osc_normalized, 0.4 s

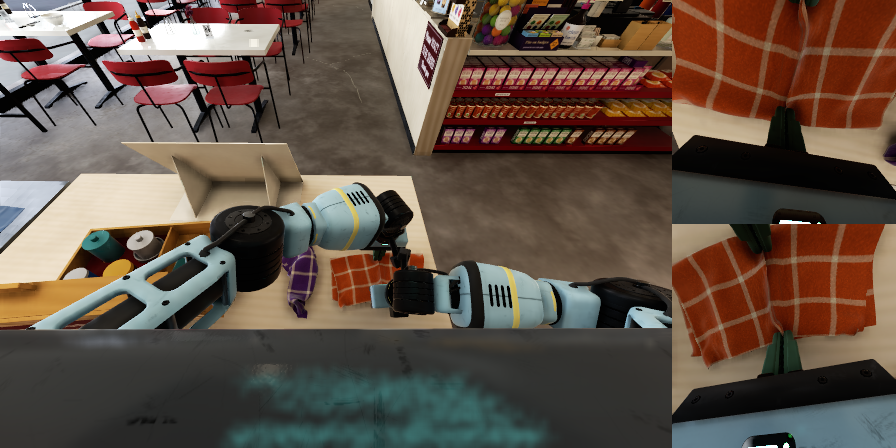R 350 -130 16, 34 3 -94, 7 -100 0, 3. L 472 -120 16, 7 0 -100, 1 100 0, 2. Base. Head 0 52. Camera 107 0 623, 62 0 -78, 0 -100 0

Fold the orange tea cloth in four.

[-0.002, 0.007, 0.060, 0.001, 0.012, -0.002, 0.90, -0.001, 0.010, 0.062, 0.000, 0.000, 0.000, 1.00, 0.000, 0.000, 0.000, 0.000, 0.000]
